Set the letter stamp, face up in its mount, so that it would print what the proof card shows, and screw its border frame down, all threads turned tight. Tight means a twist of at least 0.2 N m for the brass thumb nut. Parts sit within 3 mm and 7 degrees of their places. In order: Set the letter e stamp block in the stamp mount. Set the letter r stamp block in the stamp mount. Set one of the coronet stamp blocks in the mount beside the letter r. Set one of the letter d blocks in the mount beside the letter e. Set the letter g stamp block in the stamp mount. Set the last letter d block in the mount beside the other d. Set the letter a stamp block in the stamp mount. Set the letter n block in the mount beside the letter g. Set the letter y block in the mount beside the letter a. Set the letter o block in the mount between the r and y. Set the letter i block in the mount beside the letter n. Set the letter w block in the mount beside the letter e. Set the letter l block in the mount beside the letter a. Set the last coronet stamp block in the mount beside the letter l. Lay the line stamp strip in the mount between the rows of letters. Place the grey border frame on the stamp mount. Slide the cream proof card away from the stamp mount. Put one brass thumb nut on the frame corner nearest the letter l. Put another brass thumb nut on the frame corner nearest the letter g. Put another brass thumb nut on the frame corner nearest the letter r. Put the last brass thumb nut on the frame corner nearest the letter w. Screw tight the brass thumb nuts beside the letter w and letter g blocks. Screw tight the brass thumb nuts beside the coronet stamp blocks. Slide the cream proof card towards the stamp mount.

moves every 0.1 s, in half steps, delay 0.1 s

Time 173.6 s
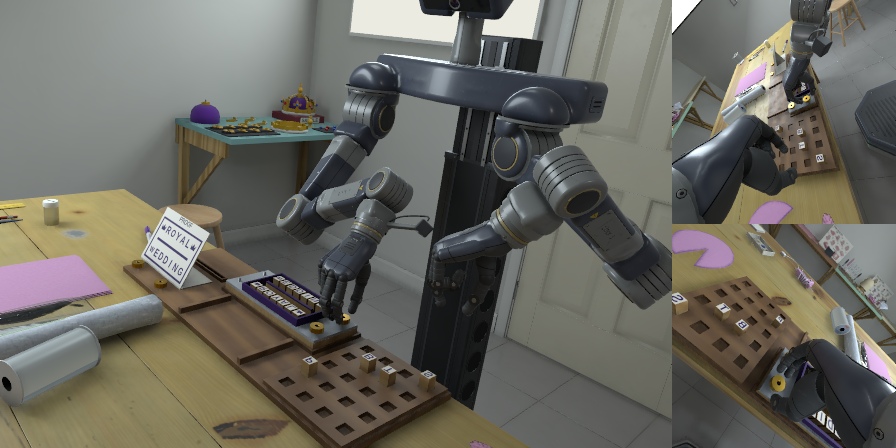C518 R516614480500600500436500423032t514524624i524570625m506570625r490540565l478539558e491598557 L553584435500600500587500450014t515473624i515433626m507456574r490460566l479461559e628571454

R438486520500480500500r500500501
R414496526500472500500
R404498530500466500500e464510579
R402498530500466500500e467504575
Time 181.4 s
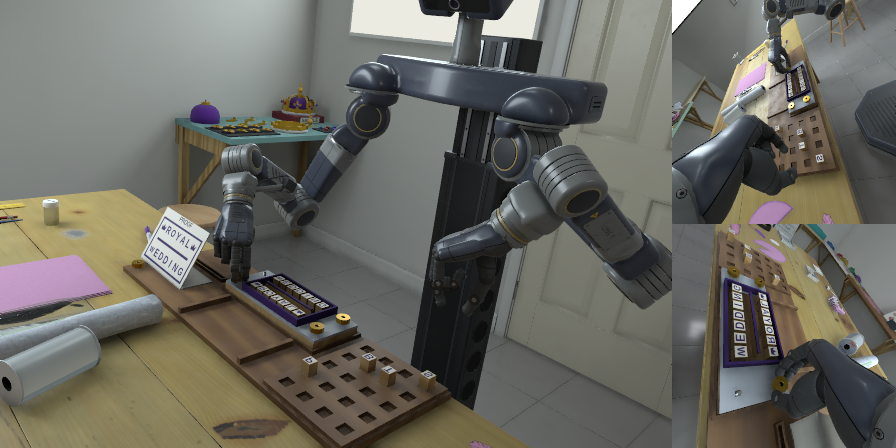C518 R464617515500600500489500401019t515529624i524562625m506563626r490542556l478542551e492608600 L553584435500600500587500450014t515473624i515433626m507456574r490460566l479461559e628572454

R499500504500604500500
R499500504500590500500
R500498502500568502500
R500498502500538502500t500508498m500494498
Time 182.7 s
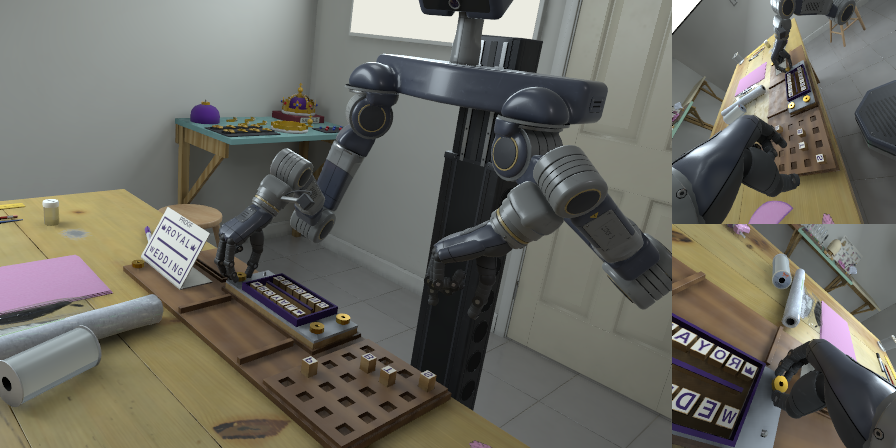C518 R464617514500600500420500440019t515529624i524562625m506563626r490542556l478542551e497611594 L553584435500600500587500450065t515499626i519405627m504434618r490460566l479461559e628571454

Li505489497m503462508
Lm502482500
hold
Rt501506498i499497499m500496498
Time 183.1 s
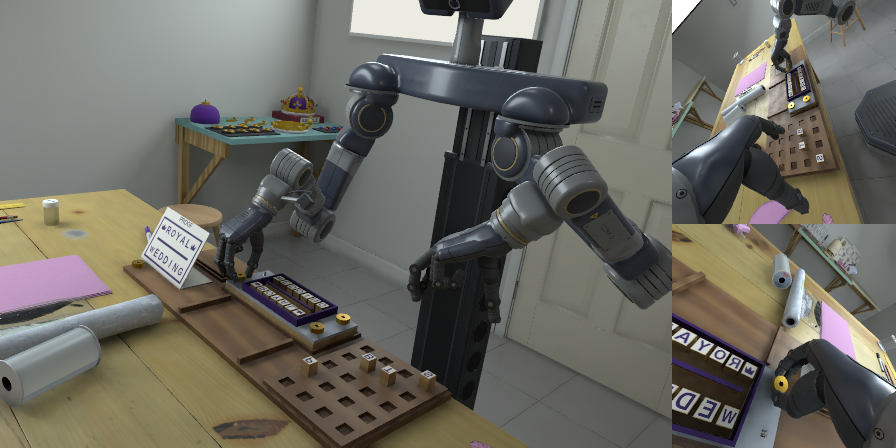C518 R464617514500600500420500440019t515529624i524562625m506563626r490542556l478542551e497611594 L553584435500600500587500450096t515512623i523396625m506395626r490460566l479461559e628571454

Rt500502500i500499500m500498500
Rt500499500i500501500m500501500
Rt500498500i500502500m500502500
Rt500497500i500503500m500503500
R500500502t500496500i500504500m500504500
Ri500506500m500506500r500500503l501498502
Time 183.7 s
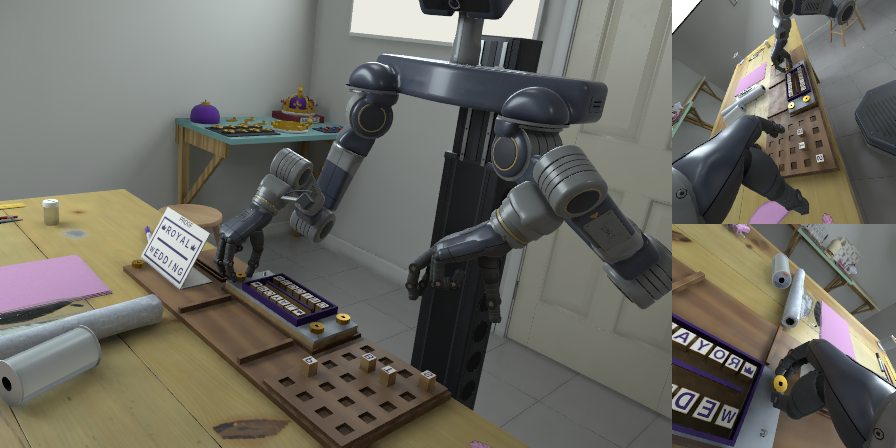C518 R464617515500600500420500440024t515526624i524565625m506566626r490542556l478542551e497611594 L552584435500600500587500450096t515512623i523396625m506394626r490460566l479461559e628571454

Rm500504499r500499504l500499503
Ri499502500r500500505l501498505
Rr500500504l500499503
Rr499500504l501498503
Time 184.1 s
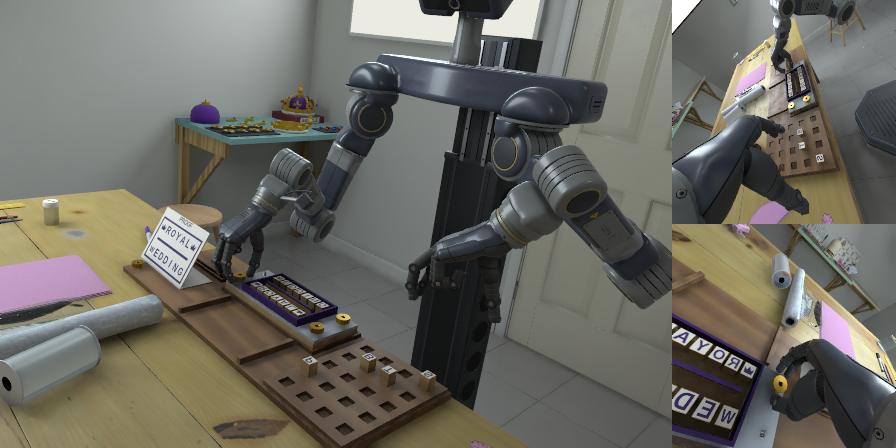C518 R464617515500600500420500440032t515524624i524570625m506570625r490542561l479540555e497611594 L552584435500600500587500450096t515512623i523396625m506394626r490460566l479461559e628571454

R502498502r499500502l500499503
R502496502r500500502
R500486502
R500472502r500499501l500500501
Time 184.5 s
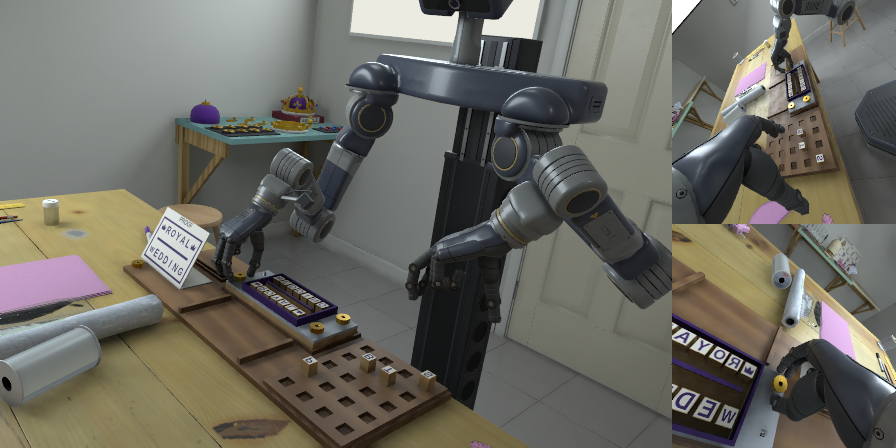C518 R464616515500600500420500440032t515523624i524570625m506570625r490542564l478539558e496610593 L552584435500600500587500450096t515512623i523396625m506394626r490460566l479461559e628571454

R502454502r500499501
R502440502e443472478
R500434502r500499501e438466473
R500434502e444464470
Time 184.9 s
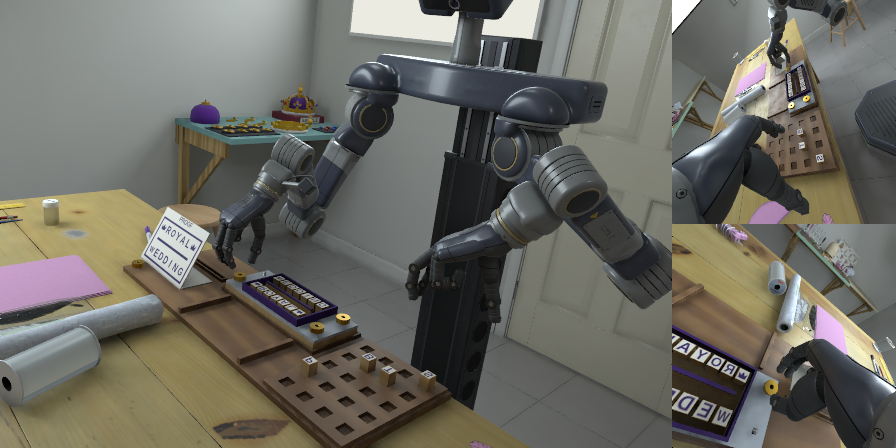C518 R464605515500600500420500440032t515523624i524570625m506570625r490541565l478539559e485605589 L552584435500600500587500450096t515512623i523396625m506394626r490460566l479461559e628572454

R495436503500496500500
R487442506500490500500
R461462516500474500500
R431482525502454500500
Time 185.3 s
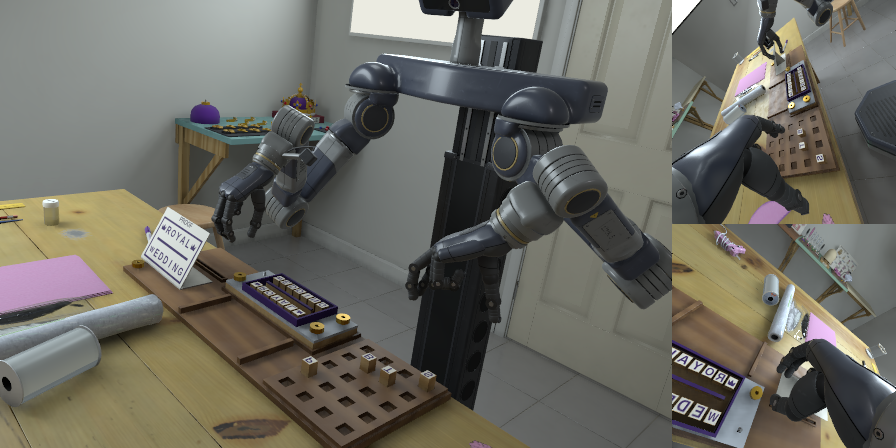C518 R462593515500600500424500435032t515523624i524570625m506570625r490540566l478539559e477598586 L553584435500600500587500450096t515512623i523396625m506394626r490460566l479461559e628571454

R411494531500442500500
R405498534498438500500
R403498534498438500500
R403498534500436500500
